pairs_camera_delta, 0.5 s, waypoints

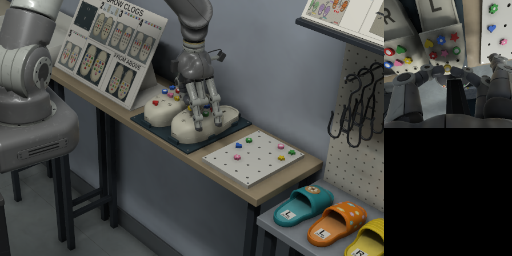R -2 -59 1796, -4 86 50, 47 46 -76, 11, tips 0 -19 158, 30 100 174, 0 15 159, -30 100 173. Camera 941, 4 -86 -50

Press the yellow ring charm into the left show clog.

position x=+2 y=+17 z=+11 rotation rx=+0.1 ry=+0.0 rz=+0.1 grip=-11 thumb thumb_x=+0 thumb_y=+3 thumb_z=-2 index index_x=+0 index_y=+1 index_z=+0 middle middle_x=+0 middle_y=-4 middle_z=-2 ring ring_x=+0 ring_y=+1 ring_z=+0
